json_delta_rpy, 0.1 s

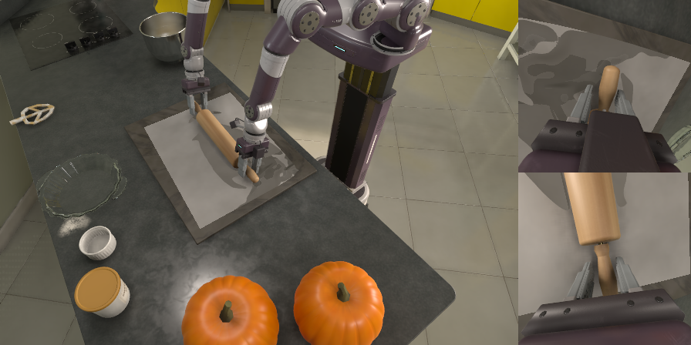R 536 -258 39, 25 28 -93, 97 -6 25, 42. L 558 109 41, 30 9 -95, 95 -6 30, 42. Camera 893 683 880, -34 -51 -79, -80 60 -4

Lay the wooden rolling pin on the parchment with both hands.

{"right": {"position": {"x": -0.1, "y": 0.1, "z": 1.4}}, "left": {"position": {"x": -0.5, "y": 0.1, "z": 0.9}}}
